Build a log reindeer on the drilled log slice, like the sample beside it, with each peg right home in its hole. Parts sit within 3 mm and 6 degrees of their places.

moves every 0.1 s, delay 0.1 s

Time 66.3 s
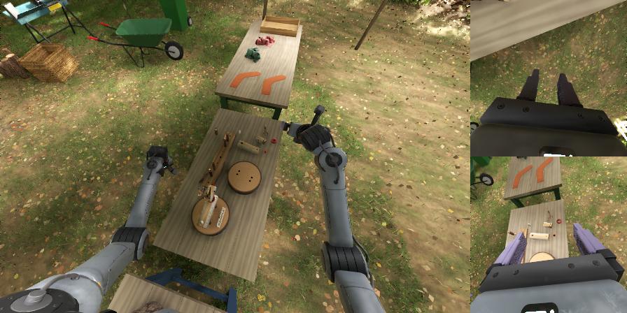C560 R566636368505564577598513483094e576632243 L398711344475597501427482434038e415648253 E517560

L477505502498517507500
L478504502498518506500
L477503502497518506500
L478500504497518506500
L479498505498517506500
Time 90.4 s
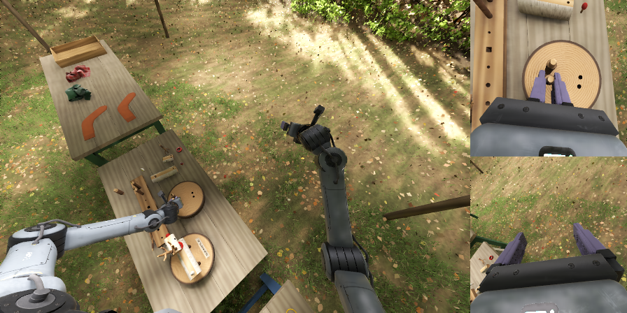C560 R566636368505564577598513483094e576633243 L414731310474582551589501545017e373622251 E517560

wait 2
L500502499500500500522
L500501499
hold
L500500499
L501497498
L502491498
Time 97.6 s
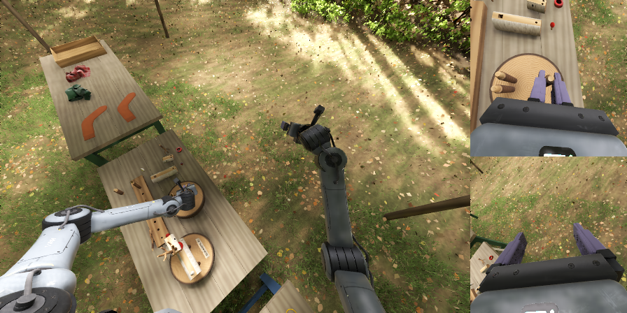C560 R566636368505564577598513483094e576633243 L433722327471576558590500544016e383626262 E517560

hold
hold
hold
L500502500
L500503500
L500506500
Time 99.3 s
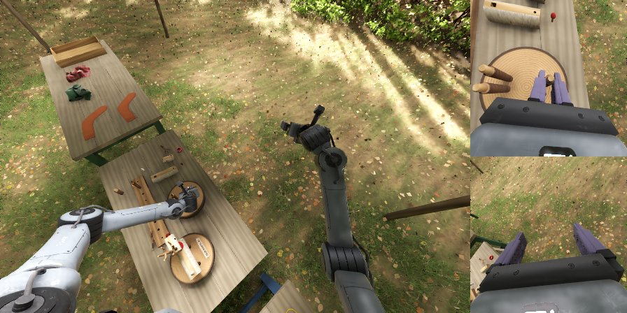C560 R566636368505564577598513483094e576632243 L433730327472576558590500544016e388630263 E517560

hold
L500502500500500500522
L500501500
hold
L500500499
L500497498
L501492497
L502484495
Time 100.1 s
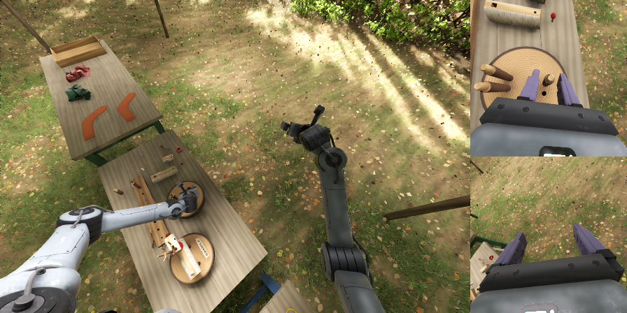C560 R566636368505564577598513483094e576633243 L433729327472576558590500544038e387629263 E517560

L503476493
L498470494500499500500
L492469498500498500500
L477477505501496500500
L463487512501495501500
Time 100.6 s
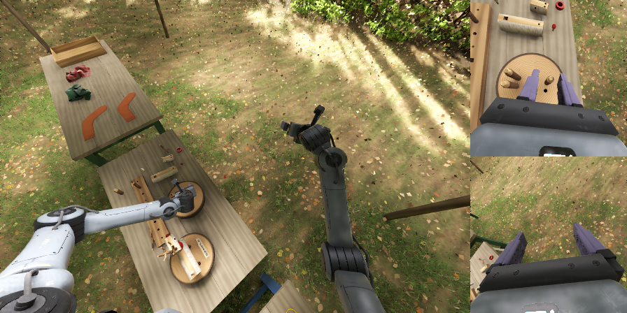C560 R566636368505564577598513483094e576633243 L429714325470576558588500547038e378622260 E517560

L453496514501493501500
L448501515501492501500
L445503513500492500500
L444504511500492500500
L444504509500491500500
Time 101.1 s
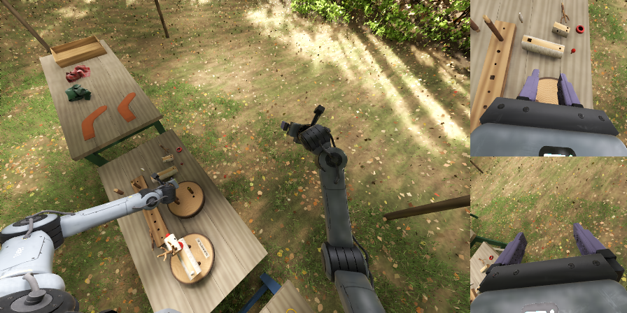C560 R566636368505564577598513483094e576633243 L400715332461575553581500559038e370616255 E517560

L445503507500491500500
L445502504499491500500
L444501502499491500500
L444501500500490500500
L444502499500490499500
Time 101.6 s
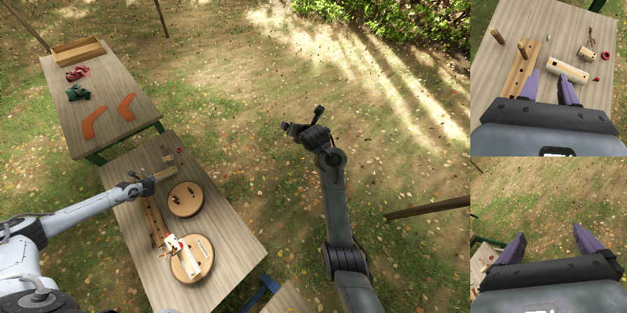C560 R566636368505564577598513483094e576633243 L369716334452576545569501572038e366611252 E517560

L449505497499490499500
L455507497500491500500
L470510497500494500500
L484511498500497499500
L494507499
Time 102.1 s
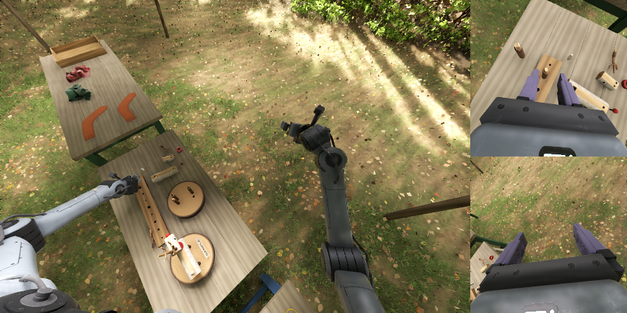C560 R566636368505564577598513483094e576633243 L349720332448577538559500581038e366612252 E517560

hold
hold
hold
L499504501
L497509503
L495516504500500501500
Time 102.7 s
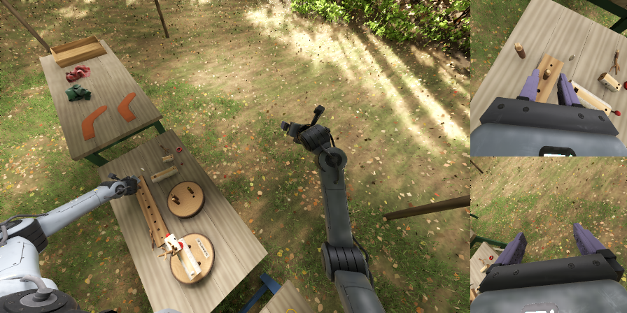C560 R566636368505564577598513483094e576633243 L348722332448577538559500581038e367614252 E517560

L493522506
L492524506500499500500
L492522506
L494518505
L496513503
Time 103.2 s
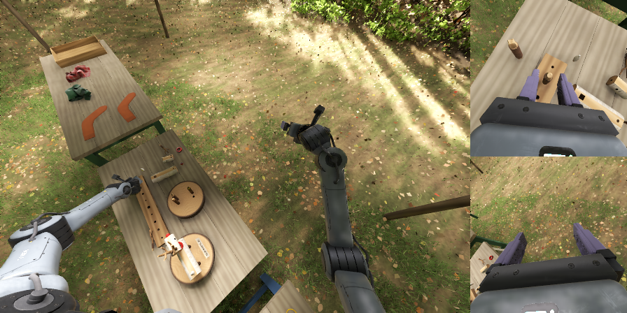C560 R566636368505564577598513483094e576633243 L344734336447577537558500582038e377624256 E517560

L497508502
L498504501
L500502500
hold
hold
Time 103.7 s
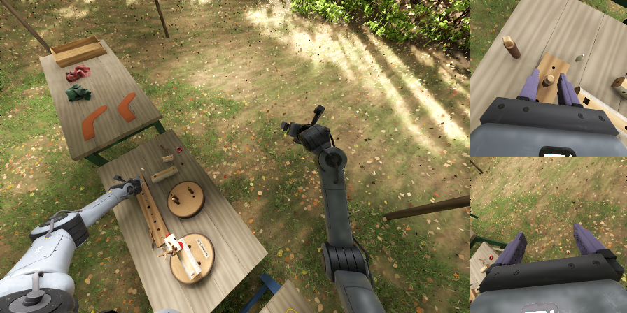C560 R566636368505564577598513483094e576633243 L343737336447576537558500582038e380626258 E517560

L500500500500500500462
hold
hold
hold
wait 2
L500499500
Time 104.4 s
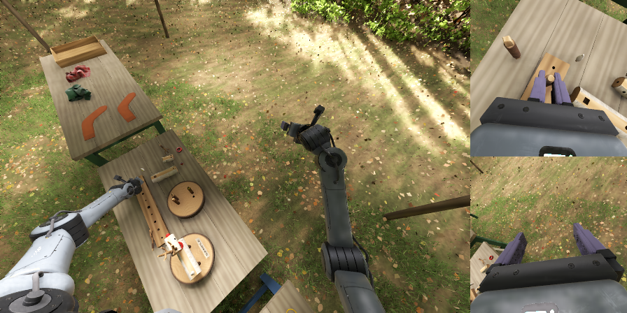C560 R566636368505564577598513483094e576633243 L343737336447576537558500582017e380626258 E517560

L500497500
L500493500
L501486500
L504479499500501500500
L513476498500503500500
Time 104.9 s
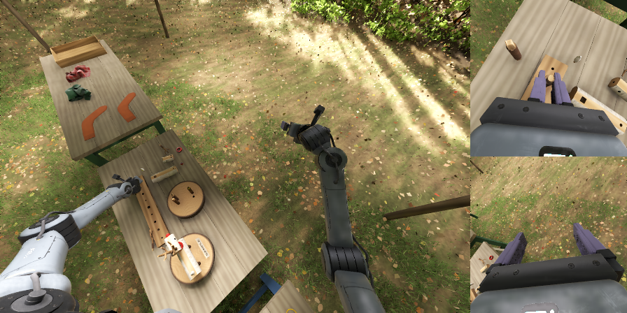C560 R566636368505564577598513483094e576633243 L344731336448576538558500581016e374621255 E517560

L524477496499504500500
L537481494500505500500
L546486492500507500500
L551490491500508500500
L552491492500508500500
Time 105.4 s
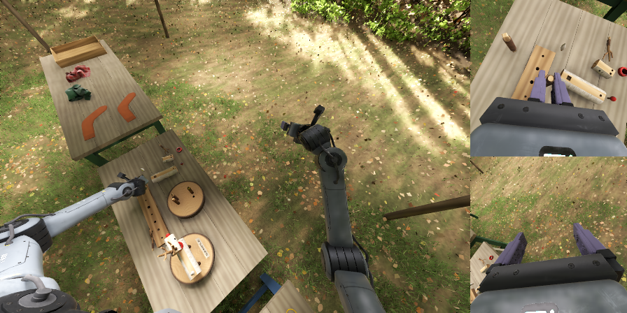C560 R566636368505564577598513483094e576633243 L365721333452576543567500574016e367613252 E517560

L551493491500508500500
L551494491500508500500
L552495491500508500500
L553495492500508500500
L552496492500508499500
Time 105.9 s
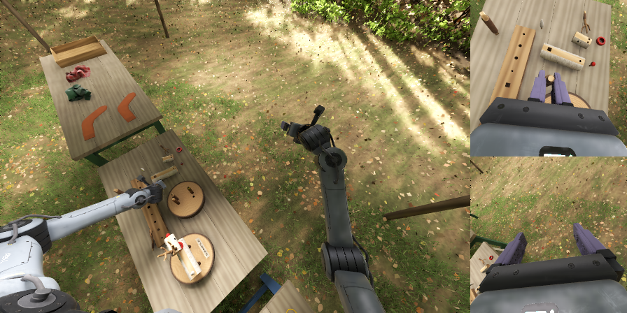C560 R566636368505564577598513483094e576633243 L394717328459576550578500563016e368615253 E517560

L552498491500508499500
L552499491500508500500
L552500491500508500500
L552502491500508500500
L548505491500508500500
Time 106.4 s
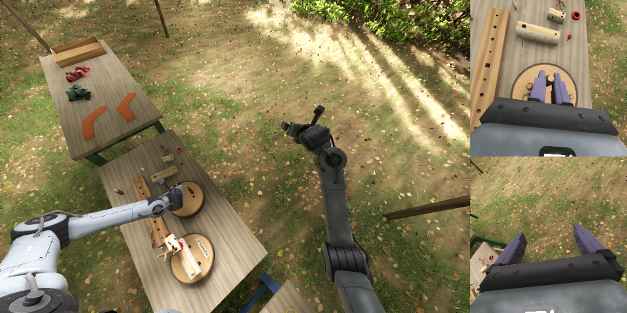C560 R566636368505564577598513483094e576633243 L422717323468577556586500550016e376622258 E517560

L539509493500506500500
L528513496500504500500
L515512498
L506509499
L500505499500501500500
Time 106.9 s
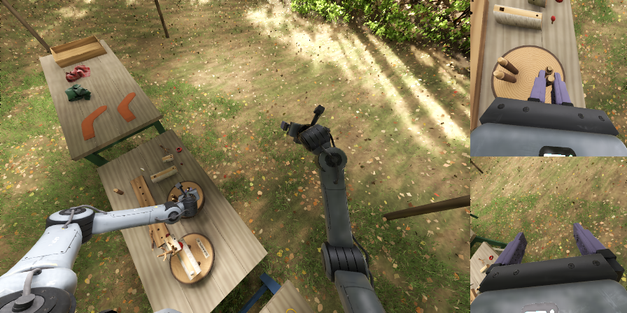C560 R566636368505564577598513483094e576633243 L436722321471576558590500544016e384627262 E517560

hold
hold
L500500501
hold
L500502500
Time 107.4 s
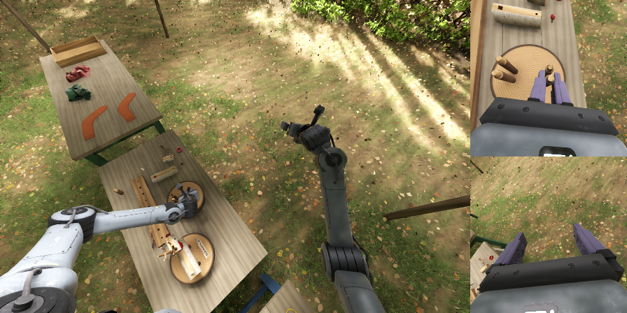C560 R566636368505564577598513483094e576633243 L436723321472576558590500544016e384627263 E517560

L500503500
L500505500500499500500
L500507500
L500509500
L500509500
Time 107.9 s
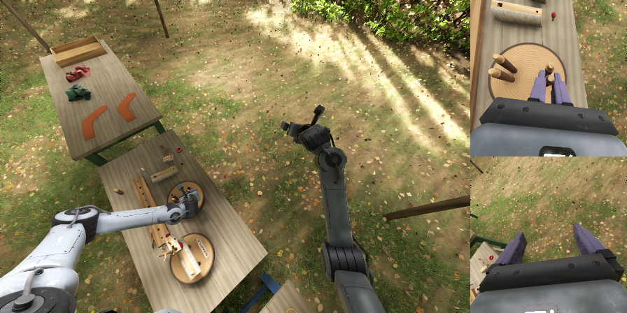C560 R566636368505564577598513483094e576633243 L436726321471576558590500544016e386628263 E517560

L501508500
L500507500
L500507500
L500507500
L500505500
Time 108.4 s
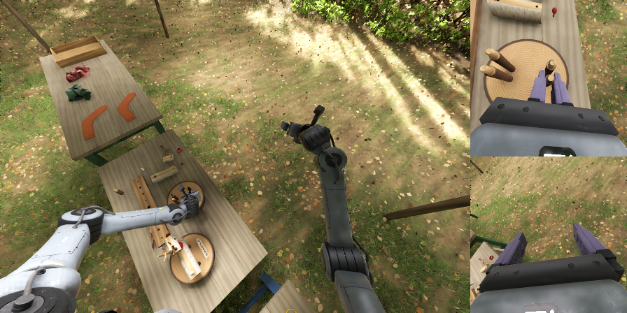C560 R566636368505564577598513483094e576633243 L436730321471576558590500544016e388630263 E517560

L500503500
hold
hold
L500502500500500499540
L500501500500500499540
L500501500500500500540
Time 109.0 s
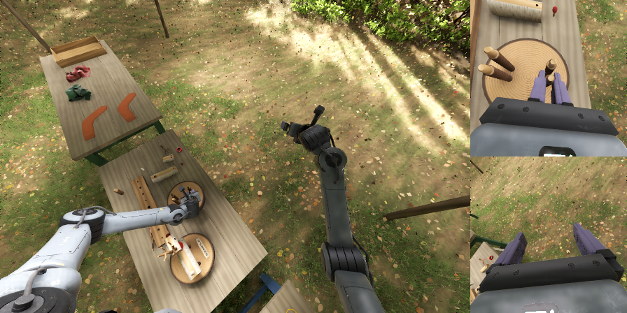C560 R566636368505564577598513483094e576633243 L436731321471576558589500545021e388630263 E517560

L500500500500500500540
L501496498500500500540
L501492496500500500533
L503486493
L505478491
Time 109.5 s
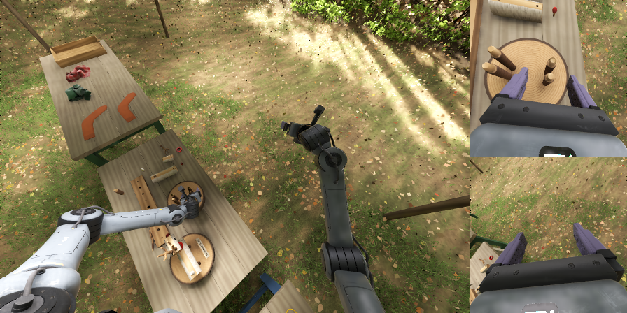C560 R566636368505564577598513483094e576633243 L436727319471576558589500545082e387629263 E517560

L505469490
L504461491
L503453494
L502449497
L500447499
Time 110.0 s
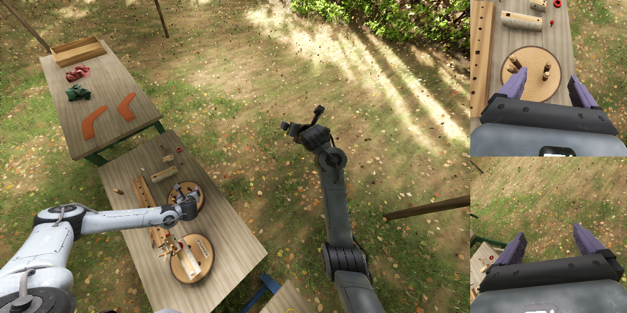C560 R566636368505564577598513483094e576633243 L439704315472576558590500545082e378620262 E517560

L500446500
L500446500
L500447501500500500500e490501482
L499447503e494502487
L500448506e499504491
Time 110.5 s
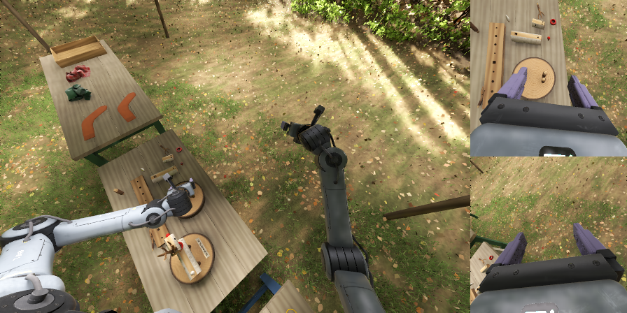C560 R566636368505564577598513483094e576633243 L439674316472577558590500544082e371619252 E517560

L501450513e506509496
L501451520e512514502
L501453526e517516508
L502454529
L502457528
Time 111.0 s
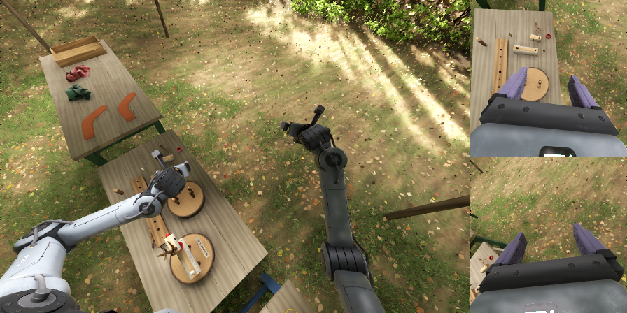C560 R566636368505564577598513483094e576632243 L439648326472577558590500544082e378627254 E517560

L502461525
L501470519
L501481513
L500491506
hold
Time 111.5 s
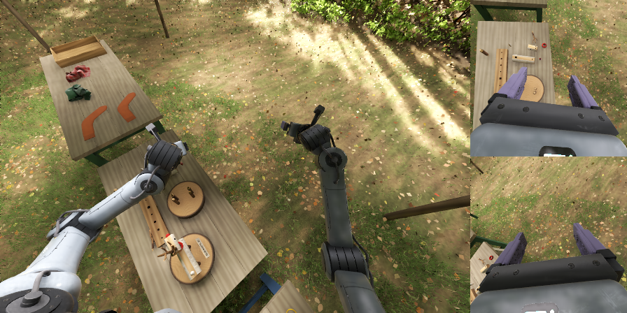C560 R566636368505564577598513483094e576633243 L440634335472577558590500544082e387630261 E517560

hold
hold
R500501500 L500501500
R500505500e500505500 L500505500e499503501
R500511500e500511500 L500511500e499509501
R500516500e500516500 L500515499e500516501
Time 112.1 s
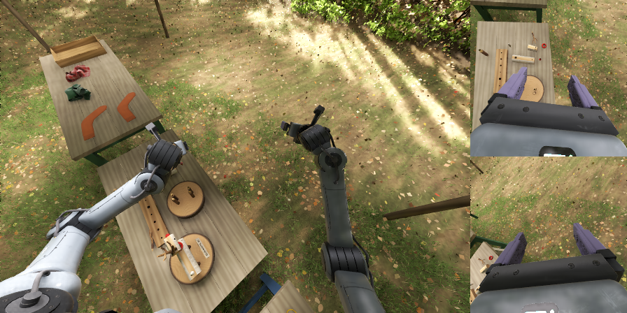C560 R566636368505564577598513483094e576633243 L440634335471576558590500544082e386629262 E517560

R500519500e500519500 L500519500e500520500
R500523500e501521499 L500524500e500521499
R500526500e501522498 L500526500e499521498
R500524499e501521499 L500523500e500521499
R500520500e500520500 L500520500e500521500
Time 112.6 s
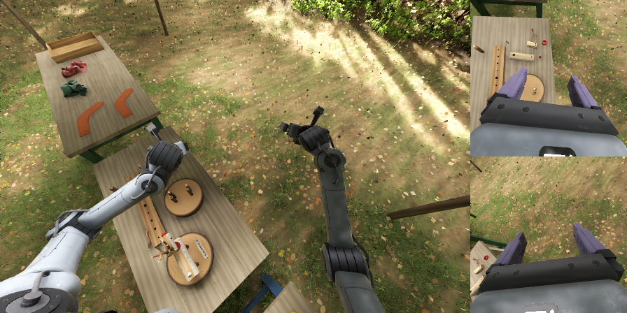C560 R566638368505564577598513483094e576633243 L440636335471576558590500544082e386629261 E517560

R500519500e500520500 L500520500e500520500
R500520500e500520500 L500520500e500520500
R500521500e500520500 L500521500e500520500
R500520500e500520500 L500520500e500520501
R499520500e500521500 L500520500e500521500
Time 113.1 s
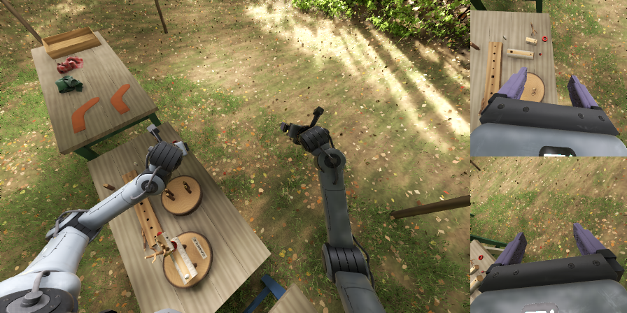C560 R566638368505564577598513483094e576633243 L440636335472576558590500544082e386629261 E517560

R500521500e500521500 L500520500e501521500
R500521500e500521500 L500521500e500521500
R500521500e500521500 L500521500e500521500
R500520500e499521500 L500520500e500521501
R500520500e499521500 L500520500e500521501
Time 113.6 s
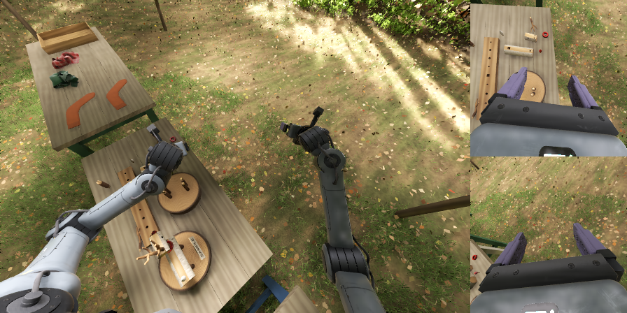C560 R566638368505564577598513483094e576633243 L440636335472576558590500544082e386629261 E517560

R500521500e500521500 L500521500e500521500
R500520500e500520500 L500520500e500521500
R500520500e500520500 L500520500e500520500
R500519500e500520500 L500519500e500520501
R500517500e499520501 L500516500e501520502
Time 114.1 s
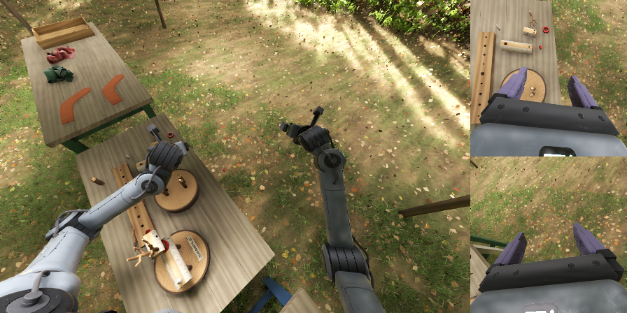C560 R566638368505564577598513483094e576633243 L440635335472576558590500544082e386629261 E517560

R500511500e498516502 L500511500e502517503
R500505500e499508501 L500506500e501509501
hold
hold
hold
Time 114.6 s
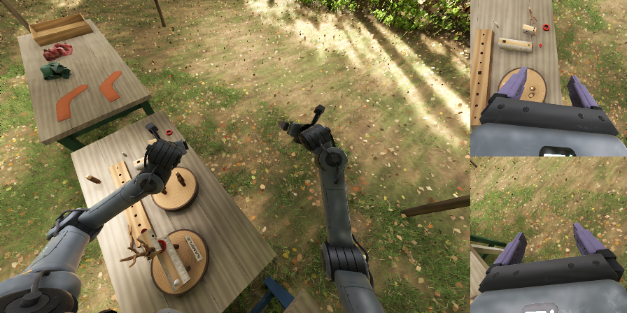C560 R566636368505564577598513483094e576633243 L440634335472576558590500544082e386629262 E517560

R500501500
hold
L501500503500501501500
L502500509502503502500
L503500517504506505500
L504500526506508508500
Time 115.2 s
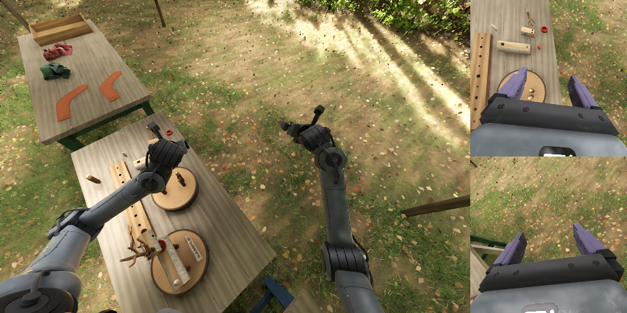C560 R566636368505564577598513483094e576633243 L441634339471574561592502540082e386629263 E517560

L505500533507511509500
L506501535507513510500
L507504535507513511500
L507506534506514511500
L507508533506515510500
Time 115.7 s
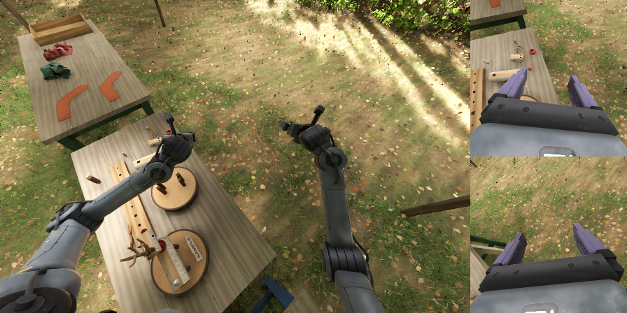C560 R566636368505564577598513483094e576633243 L444635358474560576596518520082e387626267 E517560

L508510531505515510500
L506512528504515510500
L506514527503516510500e502503498
L505517525502516510500e503506496
L504519523501516509500e501504497
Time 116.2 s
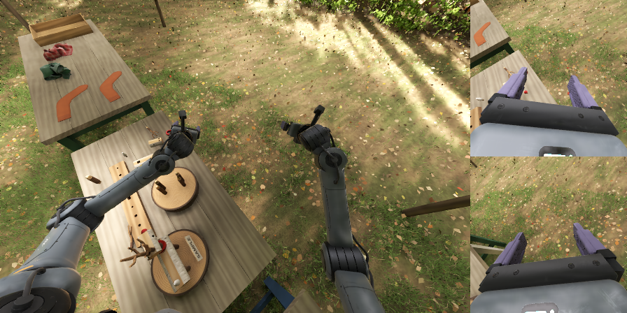C560 R566636368505564577598513483094e576633243 L447643374487551585593536494082e387626267 E517560

L501522522500517509500e499502497
L498524520500517509500e498500497
L496527516498516508500
L493529514497516508500
L488530511496517507500
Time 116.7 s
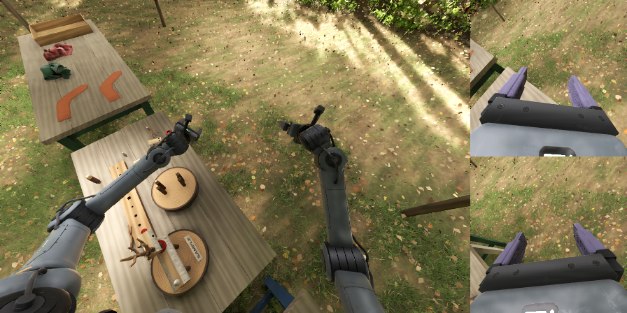C560 R566636368505564577598513483094e576633243 L446656384505552585580549466082e386625267 E517560

L484531508494517507500
L478533504492516506500
L474533501491515505500
L468532497490514504500
L463531494489513503500
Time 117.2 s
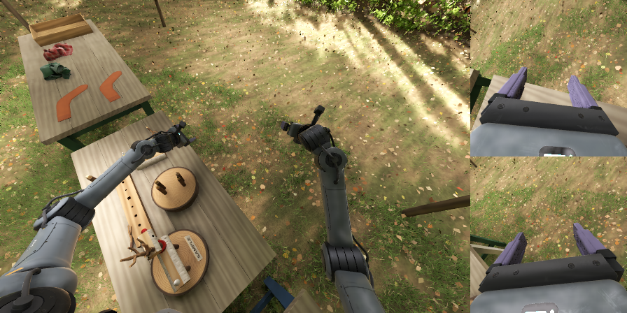C560 R566636368505564577598513483094e576633243 L433674386522565572560549437082e382619268 E517560

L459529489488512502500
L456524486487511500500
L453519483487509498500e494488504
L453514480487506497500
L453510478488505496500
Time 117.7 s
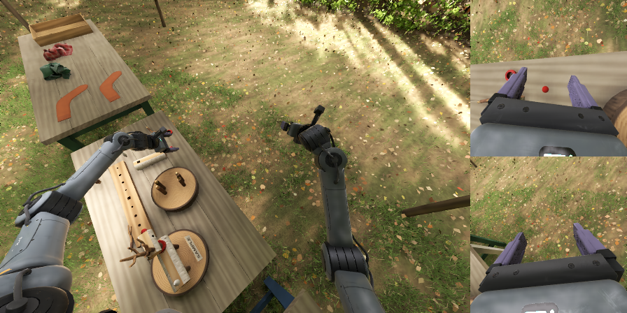C560 R566636368505564577598513483094e576633243 L409686377535579550547531417082e378612270 E517560

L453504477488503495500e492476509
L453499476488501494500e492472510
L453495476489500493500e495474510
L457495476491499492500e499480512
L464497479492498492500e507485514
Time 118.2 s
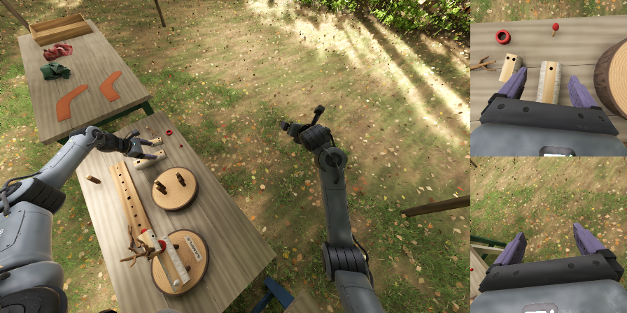C560 R566636368505564577598513483094e576632243 L383686364547582533547508412082e374599275 E517560

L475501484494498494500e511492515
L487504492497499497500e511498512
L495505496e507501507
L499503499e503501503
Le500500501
